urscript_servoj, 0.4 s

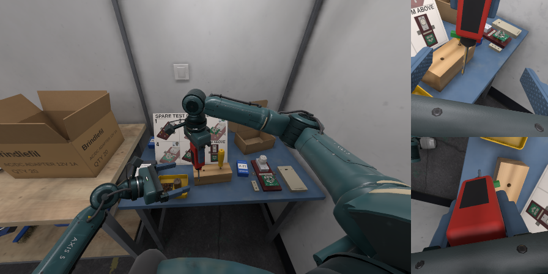R joints 80 32 -74 96 83 -102 -40, 474 -126 1054, -1 0 -100, 98 20 -1, 42. L joints 22 22 -35 109 -102 51 -44, 434 -43 1017, 21 -94 -27, -98 -22 0, 110. Torso joints 470. Camera 112 -29 1413, 76 -27 -59, -33 -94 0
servoj([1.3998, 0.5538, -1.2871, 1.6687, 1.4546, -1.7843, -0.6901]) # right
rq_move(158) # right
servoj([0.3775, 0.3922, -0.6161, 1.8940, -1.7740, 0.8862, -0.7636]) # left
rq_move(0) # left
set_torso([0.470])

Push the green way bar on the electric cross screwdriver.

servoj([1.3952, 0.5508, -1.2867, 1.6999, 1.4568, -1.7856, -0.6828]) # right
rq_move(182) # right
servoj([0.3845, 0.3714, -0.6299, 1.8773, -1.7881, 0.8766, -0.7608]) # left
